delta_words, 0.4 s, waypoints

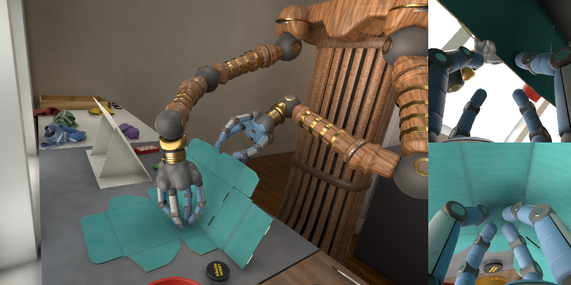R -38 436 629, 22 97 -9, 95 -24 -18, 22, tips 0 -22 180, 19 0 179, 0 19 179, -19 0 179. L 73 237 721, -72 48 -50, 39 88 28, 70, tips 0 45 179, 44 0 179, 0 -44 179, -44 0 179. Base. Camera 1323, 3 29 96, 99 -11 0

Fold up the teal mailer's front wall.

R left 14 up 49 away 54 tipaway 2 tipleft 4 close 1t500502499i501500500m500500500r499500500 L right 36 down 52 away 26 tipaway 7 tipright 11 open 1t500500500i500500500m500500500r500500500 B500500500
